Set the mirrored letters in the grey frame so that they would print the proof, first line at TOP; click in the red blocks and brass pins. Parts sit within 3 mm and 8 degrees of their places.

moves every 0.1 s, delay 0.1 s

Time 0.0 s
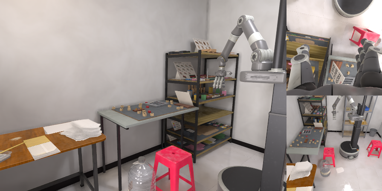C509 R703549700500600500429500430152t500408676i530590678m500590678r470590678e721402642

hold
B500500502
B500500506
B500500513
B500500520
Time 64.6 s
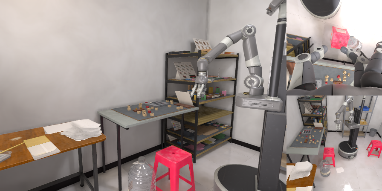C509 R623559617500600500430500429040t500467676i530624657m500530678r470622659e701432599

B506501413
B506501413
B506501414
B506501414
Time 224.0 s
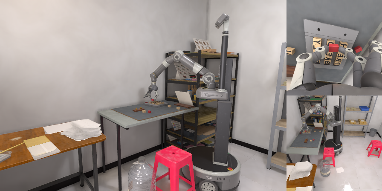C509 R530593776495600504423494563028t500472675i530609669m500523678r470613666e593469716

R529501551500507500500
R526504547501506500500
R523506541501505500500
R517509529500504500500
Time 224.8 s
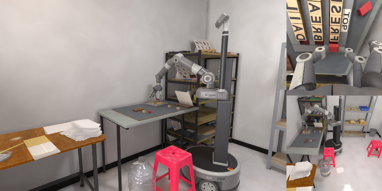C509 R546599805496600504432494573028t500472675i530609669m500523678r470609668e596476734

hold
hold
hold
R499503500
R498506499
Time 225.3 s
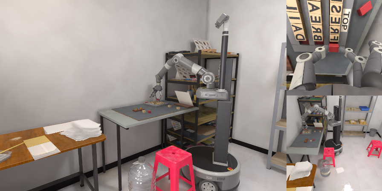C509 R546599805496600505432494573028t500472675i530609669m500523678r470609668e596476734

R498508499
R499508499
R499506499
R499504499
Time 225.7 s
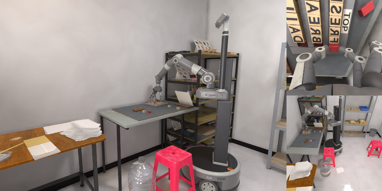C509 R546602805496600505432494573028t500472675i530609669m500523678r470609668e595478734

R499504499
R500505500
R500504500
R500502500
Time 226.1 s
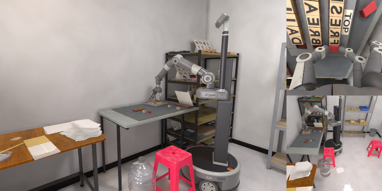C509 R545604804496600505432494573028t500472675i530609669m500523678r470609668e594479735

R500501500
hold
hold
hold
Rt500502500m500498500
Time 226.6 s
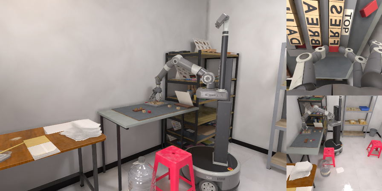C509 R545605805496600505432494573028t500472675i530609669m500523678r470609668e594479735

Rt500499500m500499500
Rt500498500m500501500
Rt500498500m500502500
hold
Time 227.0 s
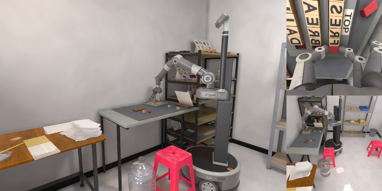C509 R545605805496600505432494573031t500470676i530609669m500524678r470609668e594479735

Rt500499500
R500498500t500501500i500507495m500502500r500507496
R500494500t500501500i500511492r500510493
R500490500499500499500t500501500i500512491r500511492
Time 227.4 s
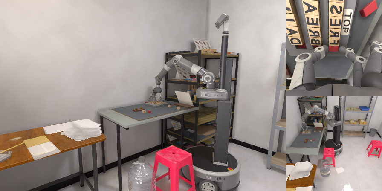C509 R545604805496600505432494573033t500470676i530612666m500527678r470614666e594479735

R500489501497500497500t500499500i500509493m500501500r500508493
R499492502496500497500t500499500r500506495
Ri500503497
hold
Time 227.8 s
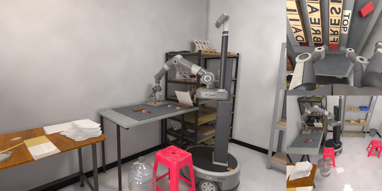C509 R545600805499600501432499573035t500470676i530623658m500528678r470623658e595479735

hold
Ri500501499
R500499500t500505500m500494499
hold
Rm500494500
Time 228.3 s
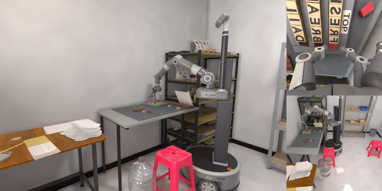C509 R545600805499600501432499573033t500470676i530624657m500527678r470624657e595480736

R500502500t500505500m500495500
R500504500t500505500m500496500
R500504500m500495500
R500505500t500505500m500495500
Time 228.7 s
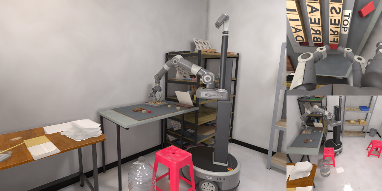C509 R545601805499600501432499573020t500476676i530624657m500520678r470624657e594480736

R500507499t500505500m500495500
R500508499m500495500
R501509499t500505500
R501512499
